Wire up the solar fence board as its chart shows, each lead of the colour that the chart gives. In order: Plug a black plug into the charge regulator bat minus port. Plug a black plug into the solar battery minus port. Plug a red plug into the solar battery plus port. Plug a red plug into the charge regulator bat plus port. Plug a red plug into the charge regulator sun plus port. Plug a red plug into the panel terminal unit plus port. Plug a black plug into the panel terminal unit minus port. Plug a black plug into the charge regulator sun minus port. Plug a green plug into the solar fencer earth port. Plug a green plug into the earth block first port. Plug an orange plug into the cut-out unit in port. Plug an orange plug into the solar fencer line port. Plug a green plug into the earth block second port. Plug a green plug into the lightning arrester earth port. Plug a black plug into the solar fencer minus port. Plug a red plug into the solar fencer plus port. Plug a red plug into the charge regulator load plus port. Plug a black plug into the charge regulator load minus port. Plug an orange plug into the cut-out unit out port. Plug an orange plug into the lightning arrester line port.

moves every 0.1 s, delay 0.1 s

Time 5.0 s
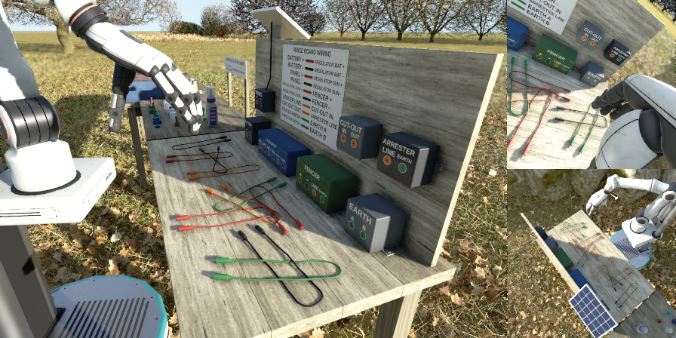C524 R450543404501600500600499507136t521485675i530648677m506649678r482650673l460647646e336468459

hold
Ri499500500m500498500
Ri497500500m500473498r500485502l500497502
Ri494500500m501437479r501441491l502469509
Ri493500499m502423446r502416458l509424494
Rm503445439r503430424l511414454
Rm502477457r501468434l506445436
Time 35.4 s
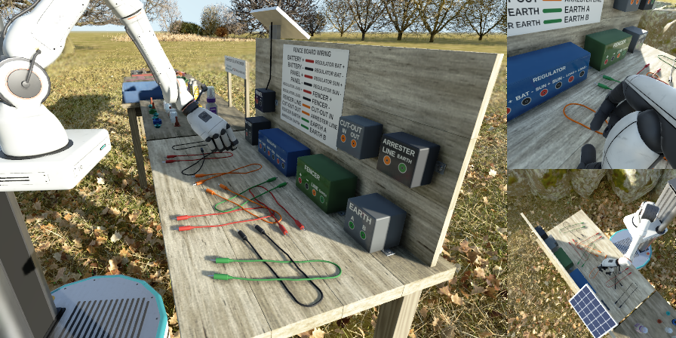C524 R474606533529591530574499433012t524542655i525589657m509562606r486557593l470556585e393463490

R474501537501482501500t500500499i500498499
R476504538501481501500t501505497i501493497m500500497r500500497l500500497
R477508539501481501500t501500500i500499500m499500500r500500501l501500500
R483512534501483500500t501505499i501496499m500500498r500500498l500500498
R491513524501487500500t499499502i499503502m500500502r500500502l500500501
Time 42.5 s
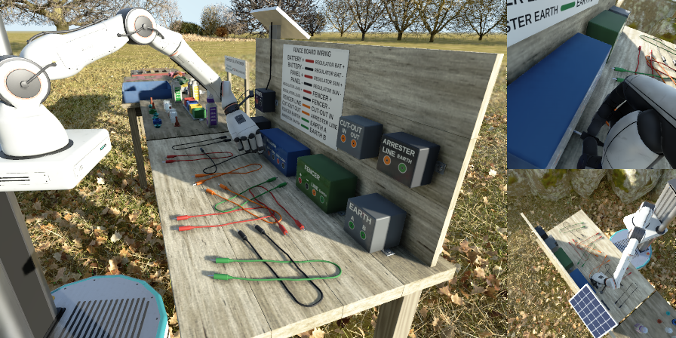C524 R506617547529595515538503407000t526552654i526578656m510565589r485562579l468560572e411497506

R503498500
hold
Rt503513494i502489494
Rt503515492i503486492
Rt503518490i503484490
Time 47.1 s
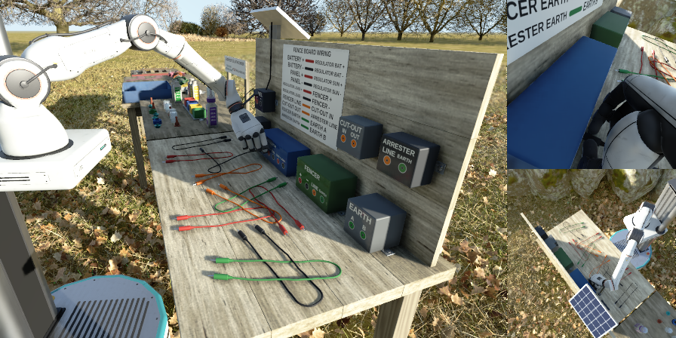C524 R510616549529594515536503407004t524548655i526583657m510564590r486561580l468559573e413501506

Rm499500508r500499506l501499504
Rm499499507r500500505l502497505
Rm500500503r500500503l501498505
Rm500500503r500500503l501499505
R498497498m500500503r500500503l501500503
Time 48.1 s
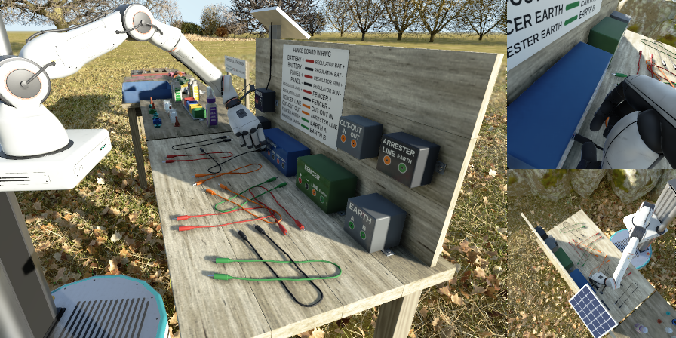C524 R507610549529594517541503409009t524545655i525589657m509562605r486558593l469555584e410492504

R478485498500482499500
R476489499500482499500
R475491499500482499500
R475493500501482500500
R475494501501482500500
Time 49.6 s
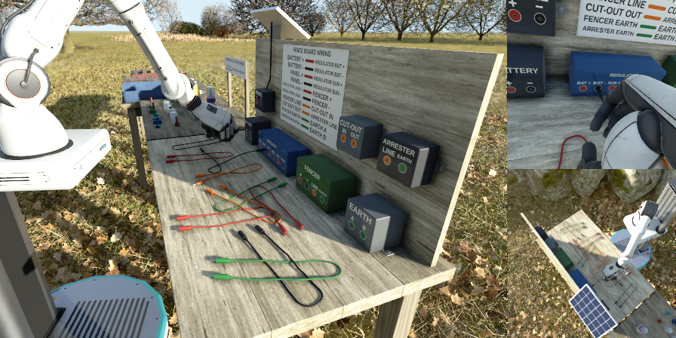C524 R468603553504592538599501487009t524545655i525589657m509562605r486557594l469555585e392460486

R485503503502487500500
R485504503502487500500
R485506505502487500500
R484508505502486500500
R484509507502484500500
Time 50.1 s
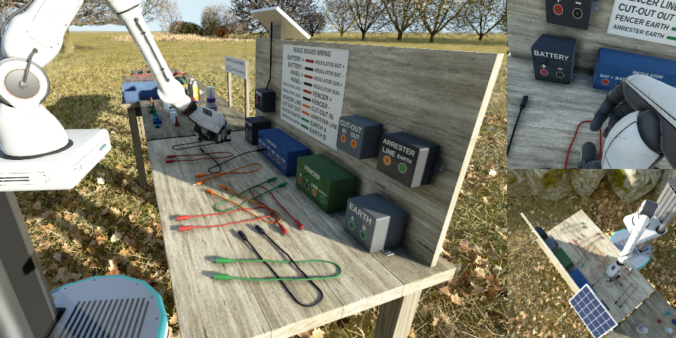C524 R459607555495592540599501512009t524545655i525589657m509562605r486557594l469555585e393460485

R486510508502484500500
R489510508502487500500
R494507506502491500500
R498503503501495501500
hold
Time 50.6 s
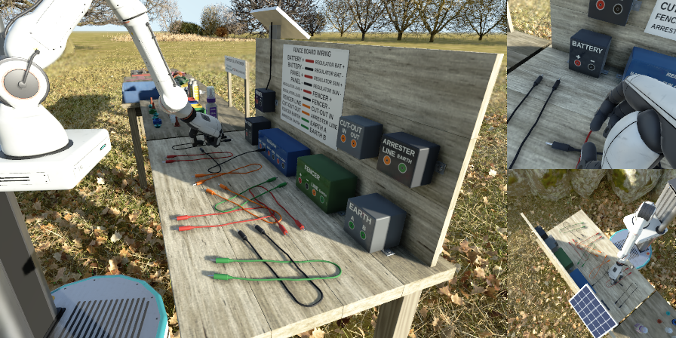C524 R451612559485591538593500536009t524545655i525589657m509562605r486557594l469555585e397463486

hold
hold
R493504509
R487510518500499499500
R484516521500498499500
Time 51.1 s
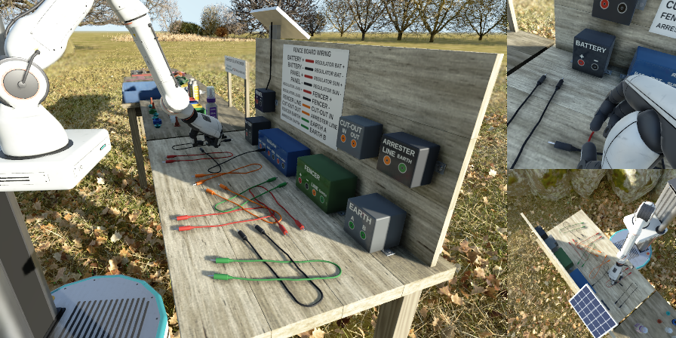C524 R450613561484591539593501538009t524545655i525589657m509562605r486557594l469555585e398464488

R486519519
R491518510
R497514503
R499509499501500500500
R499505499
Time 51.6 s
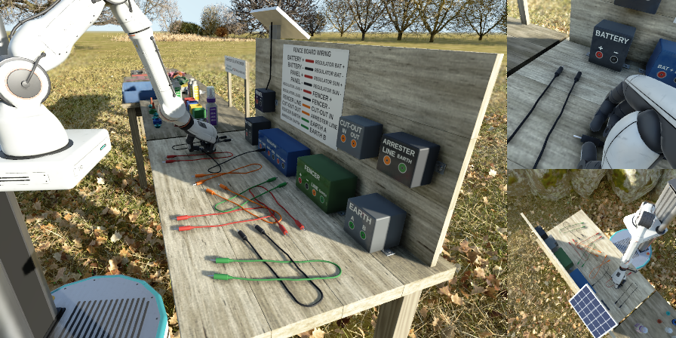C524 R445623569484591538592500539009t524545655i525589657m509562605r486557594l469555585e399472496

R499502499
hold
hold
Rt500504500i500495500
hold
hold
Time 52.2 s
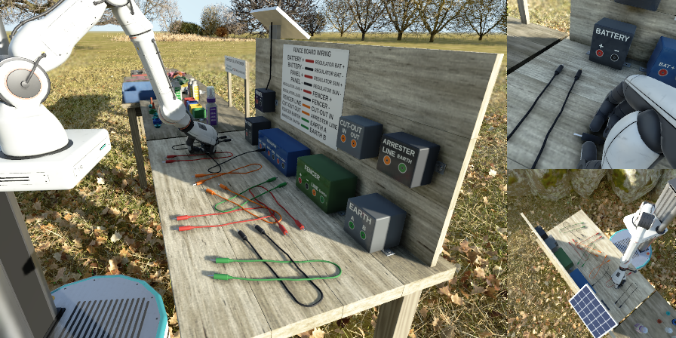C524 R445624569484591539592500540006t525547654i525586656m509562605r486557594l469555585e399472497

Rt499503501i500496501
Ri500496501
Ri500496500
Rt499503500i500495500
Rt499504500i500495500
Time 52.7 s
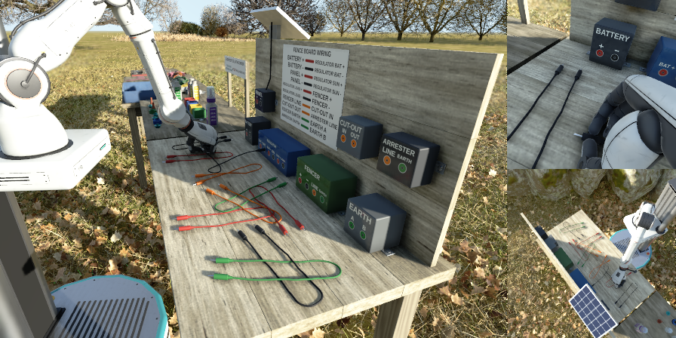C524 R445624569484591539592500540000t525550654i526581657m509562605r486557594l469555585e399472497

Rt499499500i500499500
Rt500501499i501499499m500500499r500500499l501500499
Rt500503498i501497497m500500496r500500496l501501497
Rt500505498i501495497m500500495l501501496
Rm500500495r500500496l501501496
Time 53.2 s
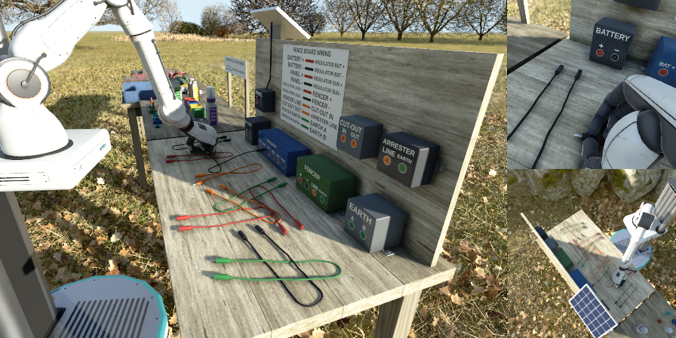C524 R445624569483591539592500540000t525551653i527579656m509562603r486557591l470556582e399473497

Rm500500495r500500496l501501496
Rm500500496r500501496
Rm500500496r500501496l500501497
Rm500500496r500501496l500501497
R500500499t501511496i502490495m500500496r500501496l500501497
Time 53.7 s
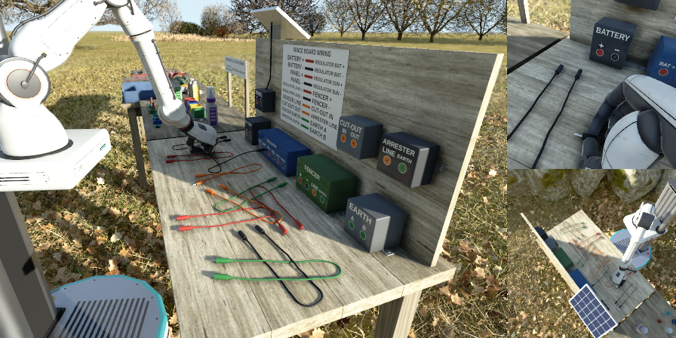C524 R445624569483591539592500540000t525551653i526579656m509562595r486558585l470557577e400473497

R500498499t502519491i503483490m500501497
R500494499t503524488i504479487m500501497r499502498l500501498
R500490499t502522489i503480488m500501497r499502498l500501498
R500487498500503500500t502518491i502482490m500501497r500501497l500501498
R500485497500509500500t501513493i502486493m500501497r500501497l500501497
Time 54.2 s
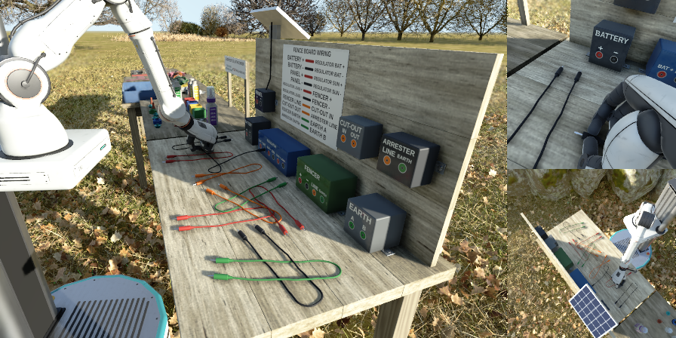C524 R445621569484591539592500539000t525553654i526578656m509563590r486560581l469559573e399471496

R499485496500514500500t501511494i502488494m500501498r500501497
R499487495499515500500t502514493i503486492r499502499l500500499
R501489493499516500500t502517492i503484491l500500501
R502490491500516500500t503519490i504481489m500500501
R502491489499517500500t503521488i504479487l501500501
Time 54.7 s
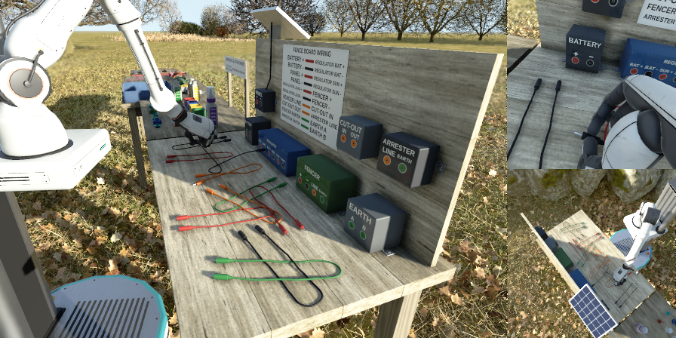C524 R446615566494591542599501513000t525553654i527578656m509564588r485562579l468560571e391465495

R503492488499517500500t503524486i504477485
R503494487499518500500i505478486
R504495486499518500500
R504496486499519500500
R505497486499519500500
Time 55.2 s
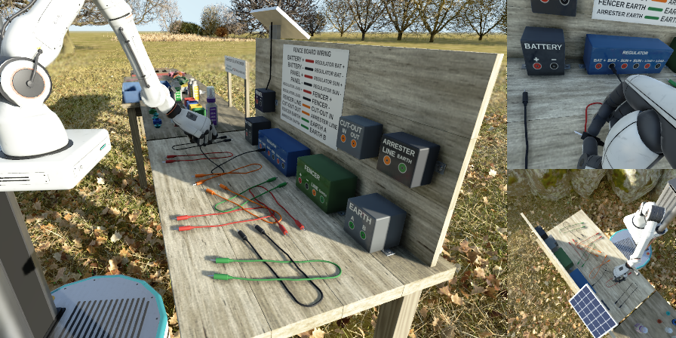C524 R449611559507591541598501480000t525553654i526577656m509564588r485562579l468560572e385462495

R505498486499519500500
R505499486499518500500
R505499485499519500500
R505500486499519500500
R506501487500519501500
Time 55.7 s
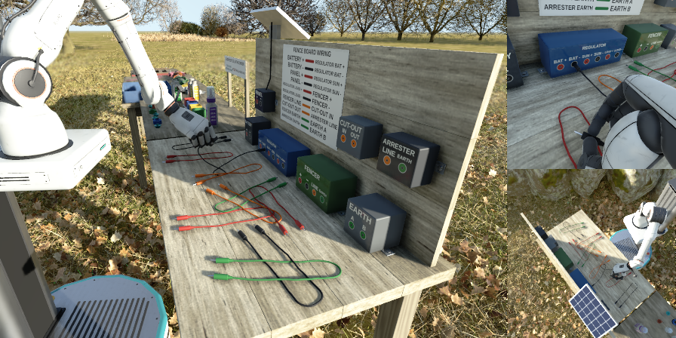C524 R452610551520591536585502447000t525553654i526577656m509564588r485562579l468560572e383463497

R507501487500518501500
R507502486499518500500
R507503487499519500500
R507504489500519500500
R508505489500519501500
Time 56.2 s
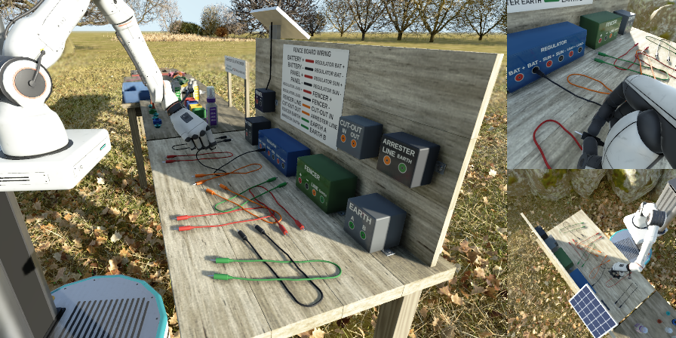C524 R456612544530591527561503421000t525553654i526577656m509564588r485562579l468560572e384467501

R510505490500519501500
R511506492500519500500
R510507495500516500500
R507505498499512500500
R505502500500507500500
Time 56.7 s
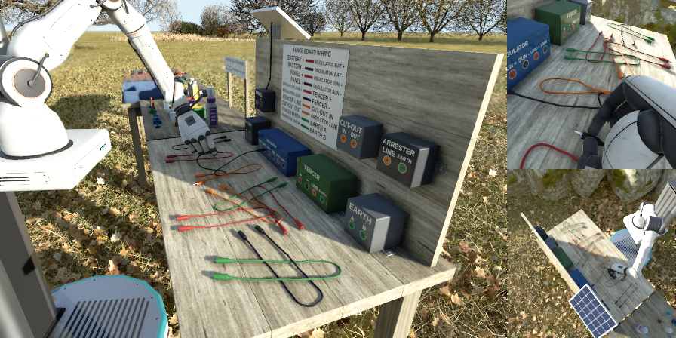C524 R462615540537592516532504405000t525553654i526578656m509564588r485562579l468560572e389474506

R502501500500503500500
Rt503522487i505479487
R499499499t502518490i504483490m500500499r500500499l500500499
Rt502514492i503487492m500501498r500501498l500501498
Rt501511495i502490495l500500499 B501503500
Rm501500500r500500499l501500500 B505512500
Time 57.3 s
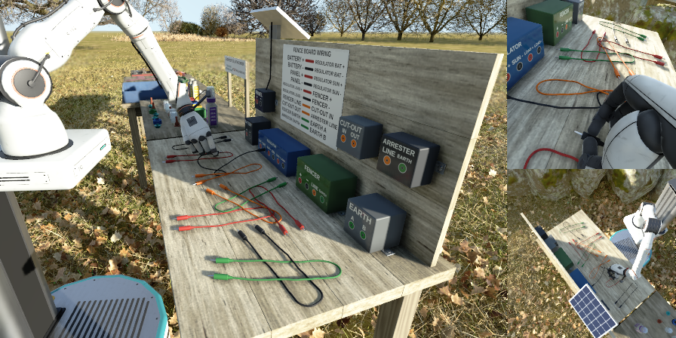C524 R463616540538592514528503404000t525553654i526578656m509564588r485562578l468560571e391477507

Rt501511494m500499501r500499501l501499501 B510525500
B515537499
Rm500500501l501500501 B518547499
Rm500500501l501500501 B521554499
B521555500
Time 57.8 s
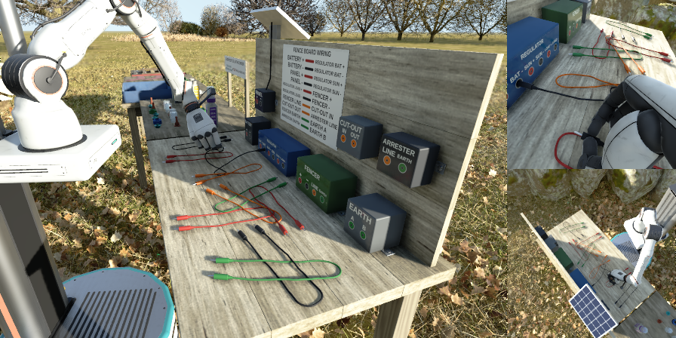C524 R468616555538592514528504404000t525552655i526578657m509564588r486561579l468560571e396477523

B520552500
B518546499
B515537499
B510525500
B504512500
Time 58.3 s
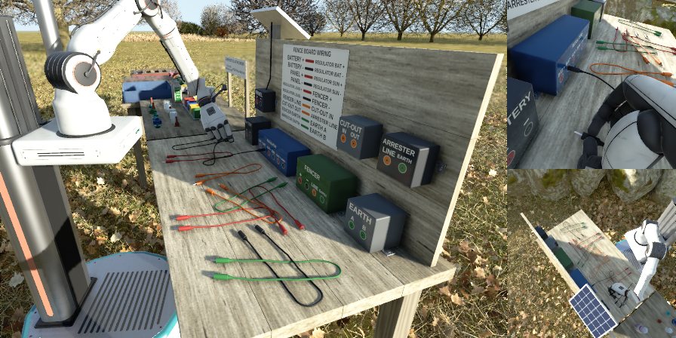C524 R476616583537592513527503404000t525552655i526578657m509564588r486561579l468560572e404477550

hold
hold
hold
hold
hold
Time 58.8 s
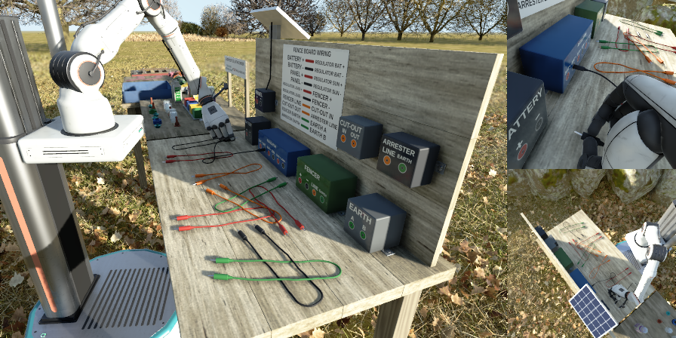C524 R477616585538592514527503404000t525552655i526578657m509564588r486561579l468560572e405477553

hold
hold
R506499501499498502500
R512500502499496504500
R514500503499495504500
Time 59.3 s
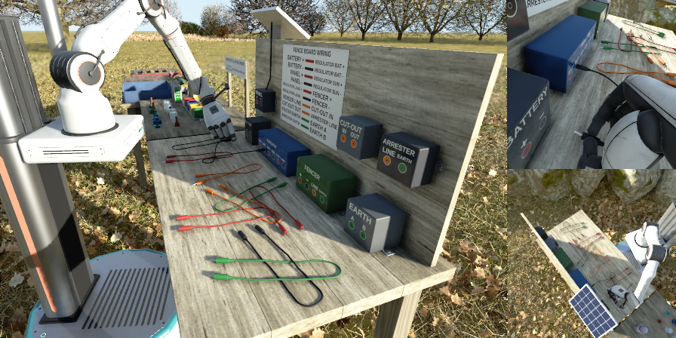C524 R479616586535593514529503404000t525552655i526578657m509564588r486561579l468560572e406477553

R515499504499495503500
R517499505499497502500
R517499506
R515499505
R511498503
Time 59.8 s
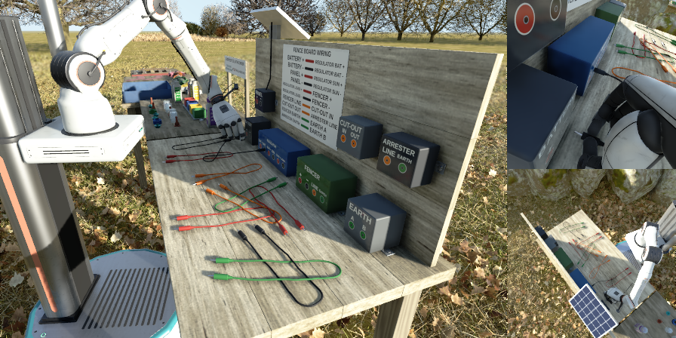C524 R488617589530594514534503406000t525552655i526578657m509564588r486561579l468560572e410480552

R507499502
R504499501
R503499501
R504498501
hold
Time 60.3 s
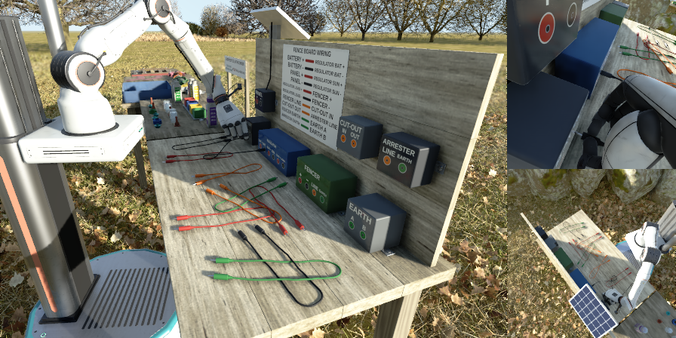C524 R491617590530594514534503406000t525552654i526578657m509564588r486561579l468560572e412482553

Rt501513494i502489494
Rt502515492i503487492
Rt502518491i503484491
Rt503521488i504481488
R500498500t503523487i502478486
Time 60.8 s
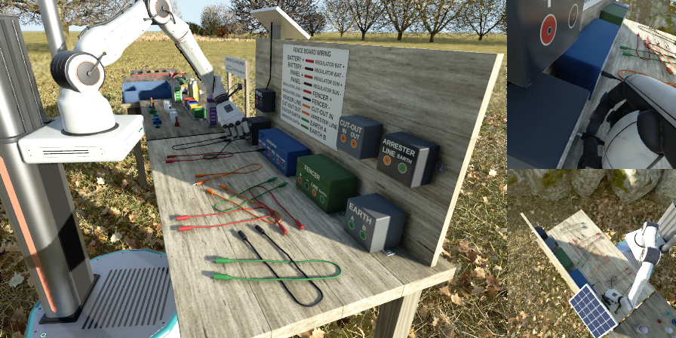C524 R492617590530594514534503406000t525553654i530578657m509564588r486561579l468560572e413483553

R500497501t504524486i501477484
R500498500
R502498499t506524486
R504498500
R506498501
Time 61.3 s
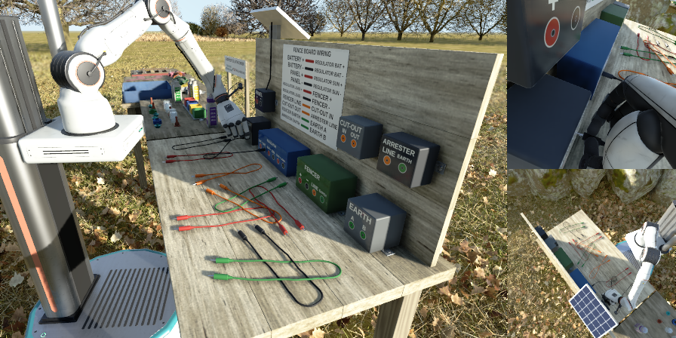C524 R492616591530594514534503406000t524553654i527578657m509564588r486561579l468560572e413483553

R508498501
R507499501
hold
hold
hold
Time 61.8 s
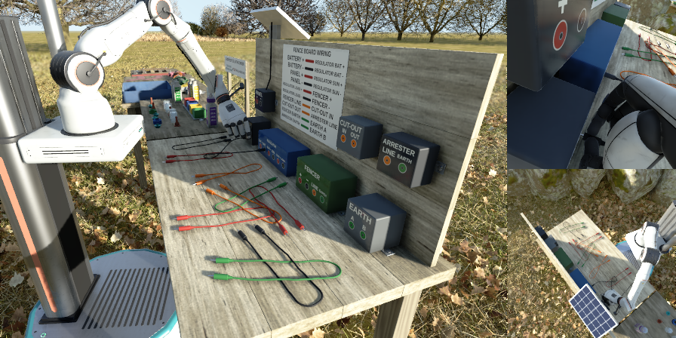C524 R494616591530594514534503406000t523553654i527578657m509564588r486561579l468560572e413484553

hold
R505498501
R506498501
R507498501
R508498501
R508499502t505523486
R508498502
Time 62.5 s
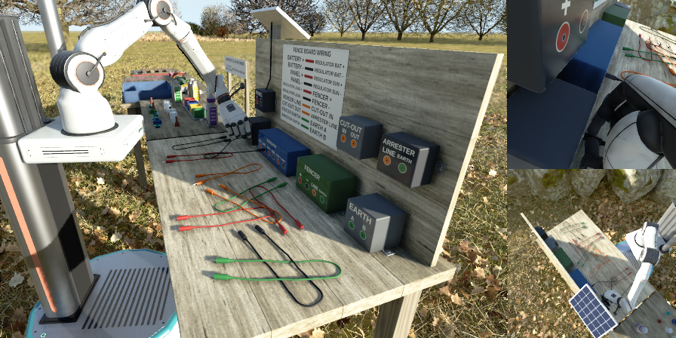C524 R495616591530594514534503406000t523553654i527578657m509564588r486561579l468560572e414484553

R506497502
R506496503
R507498501
R508500499
R507500500
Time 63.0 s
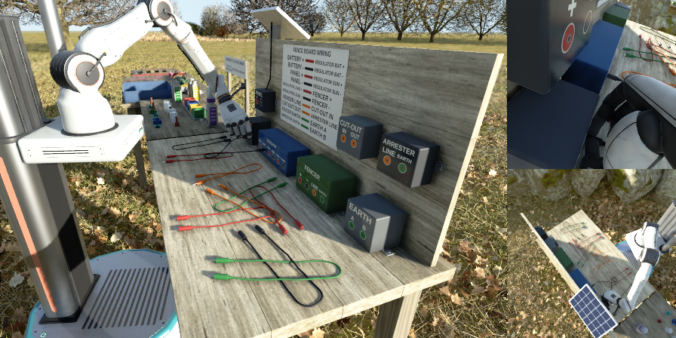C524 R495616592530594514534503406000t522553654i527578657m509564588r486561579l468560572e414485553

R506499501
R506498501
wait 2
R504499500
R501499500
R499499499
R497499498
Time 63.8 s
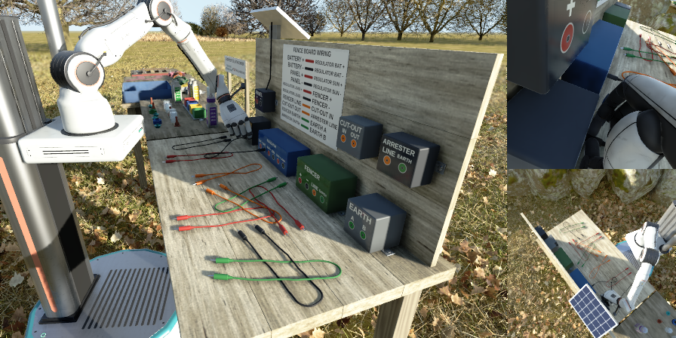C524 R495616592531594514534503406000t522553654i527578657m509564588r486561579l468560572e414485553

hold
Rt504520489i503481487
R498499498t504519490i503482488
Rt504522488i503480486
Rt504524486i503477484
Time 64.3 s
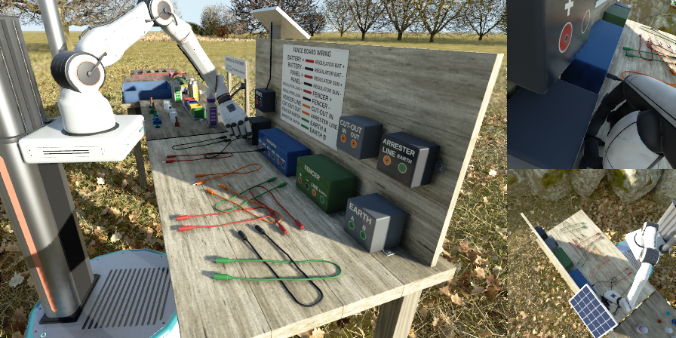C524 R495616591530594514534503406000t523553654i527578657m509564588r486561579l468560572e414484553

R501499500
R504499501
hold
hold
R502499500t504518490i503482489
R501499500t501506497i501494497
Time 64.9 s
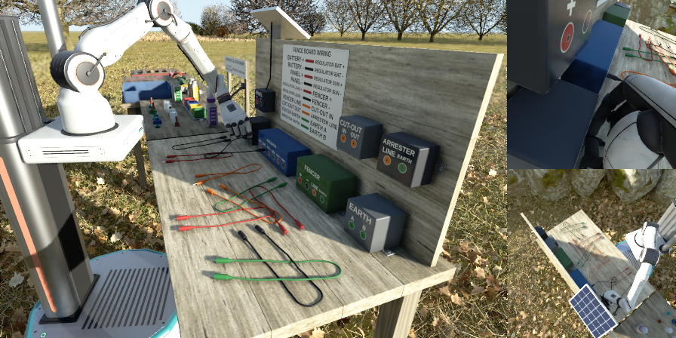C524 R495616592530594514534503406000t523553654i527578657m509564588r486561579l468560572e414485553

R500499500t500499500i501500500
Rt501499500i501501500
R500499499t501498500i500502500
Rt501498500i500503500
Rt500494500i499508500m500499503r500499502l500499502
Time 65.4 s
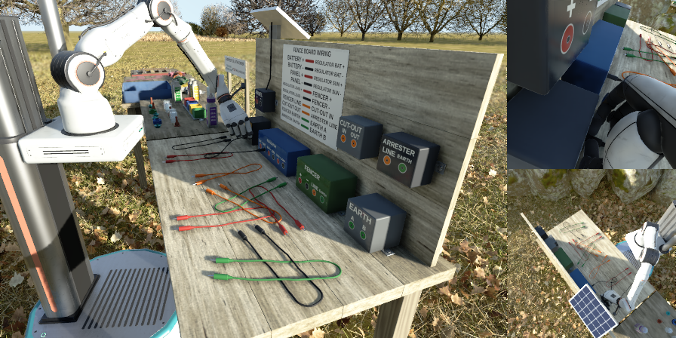C524 R495616592530594514534503406000t523551654i527579657m509564588r486561579l468560572e414484553

Rt501492501i499509500m500499508l501496504
Rt501495500i498506500m500499508r500497508l501498505
Rt501500500m500500509r500498505l501498508
Rm499500508r500498509l501499507
Rm499499507r500499507l501499505
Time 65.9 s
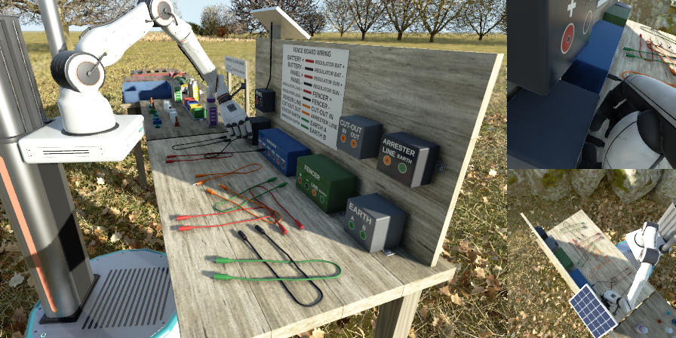C524 R495616592530594514534503406010t524544654i525588657m509563598r486558586l469557578e414484553

Rm500500503r500499506
Rm500500502l501500502
Rm500500502l501500502
Rr500500501
R496494498
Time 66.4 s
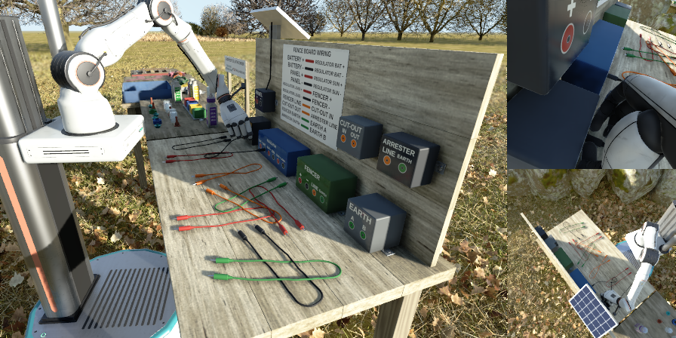C524 R495616592530594514534503406008t524545654i525588657m509562605r486557593l470555584e414484553

R492486496
R489481495500496500500
R489483494500489500500
R489487493500484500500
R489489492500482499500
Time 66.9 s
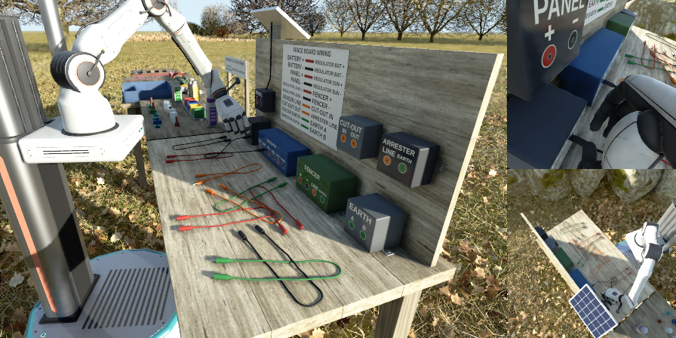C524 R491609590529594517545503411008t524545654i525588657m509562605r486557594l470555584e410476549

R488489491500482499500
R487491491501482500500
R487492491501482500500
R486493490500482499500
R486493490500482499500
